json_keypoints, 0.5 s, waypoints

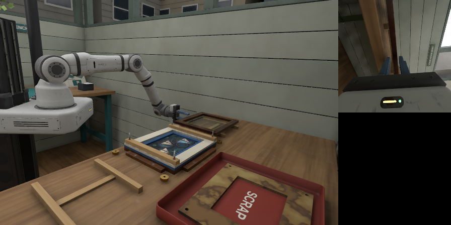R 706 228 27, 71 -70 -1, 0 -1 100, 24. Base. Camera 466 -892 351, 11 96 -26, 99 -10 5
{"arm": {"points": [620.6, 312.5, 27.2, 706.0, 228.4, 4.5, 706.0, 228.1, 48.7]}, "base": [0.0, 0.0, 0.000]}

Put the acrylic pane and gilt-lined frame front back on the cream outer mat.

{"arm": {"points": [639.7, 294.3, 28.1, 725.2, 210.2, 5.5, 725.2, 209.9, 49.7]}, "base": [0.0, 0.0, 0.001]}
